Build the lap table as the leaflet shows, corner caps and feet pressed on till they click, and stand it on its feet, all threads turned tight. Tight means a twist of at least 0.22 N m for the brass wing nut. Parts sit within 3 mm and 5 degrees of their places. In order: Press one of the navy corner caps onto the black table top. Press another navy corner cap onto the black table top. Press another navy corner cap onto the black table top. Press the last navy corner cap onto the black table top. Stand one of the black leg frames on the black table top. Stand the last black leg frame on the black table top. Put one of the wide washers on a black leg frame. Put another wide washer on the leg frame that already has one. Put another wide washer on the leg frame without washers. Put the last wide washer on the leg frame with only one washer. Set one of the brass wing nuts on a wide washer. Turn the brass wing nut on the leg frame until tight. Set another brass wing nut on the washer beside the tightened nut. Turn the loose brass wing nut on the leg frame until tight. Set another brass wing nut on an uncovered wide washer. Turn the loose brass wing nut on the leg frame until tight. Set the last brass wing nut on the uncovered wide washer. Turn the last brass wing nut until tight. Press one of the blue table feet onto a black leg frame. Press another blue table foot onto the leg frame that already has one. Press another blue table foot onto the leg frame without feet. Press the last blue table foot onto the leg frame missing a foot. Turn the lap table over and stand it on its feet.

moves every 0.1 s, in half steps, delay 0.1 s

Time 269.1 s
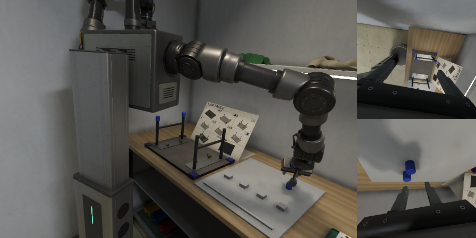C517 R640627468524571567406500534043e600521401 L449486584500600500583500556110e394422549

R503522501
R499514498499502498500
hold
hold
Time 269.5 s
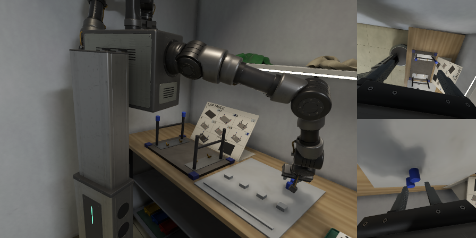C517 R640631467525571566406500535043e600525404 L449486584500600500583500556110e394422550

hold
hold
R499514503
R499530503
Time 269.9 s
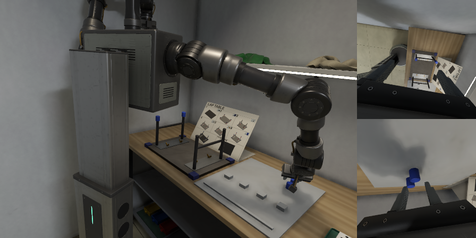C517 R640631467525571566406500535043e600525404 L449486584500600500583500556110e394422550

R498538501
R500534500500500500493
R500524500500500500500
R499516498
